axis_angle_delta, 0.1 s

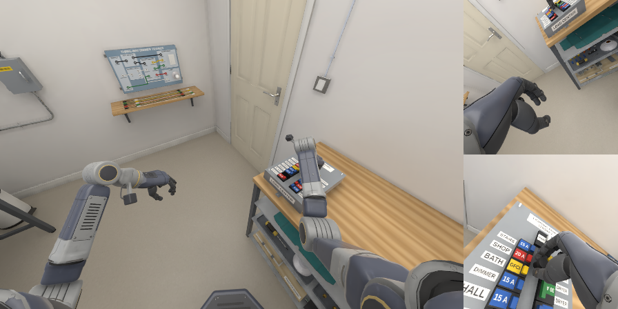R 616 -402 89, 0 0 -100, 42 -91 0, 17, tips 12 30 126, 21 60 126, 5 63 128, -10 40 66, -22 39 59. L 470 241 138, 0 0 -100, -62 78 0, 29, tips 15 -25 125, 24 -69 126, 6 -69 125, -10 -41 66, -21 -39 59. Base. Head -3 43. Camera 117 -4 673, 73 -4 -68, -5 -100 0

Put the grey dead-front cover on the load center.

right position: -0.1 -0.1 0.0; rotation: 0.69 0.67 -0.28 0.2; gripper: 3.8; thumb: 0.2 -1.1 -0.2; index: 0.1 1.8 -0.2; middle: 0.1 1.2 -0.3; ring: 0.0 0.0 0.0; little: 0.0 0.0 0.0
left position: 0.0 0.0 0.0; gripper: 2.9; thumb: 0.0 0.1 0.0; index: 0.0 0.0 0.0; middle: 0.0 0.0 0.0; little: 0.0 0.0 0.0
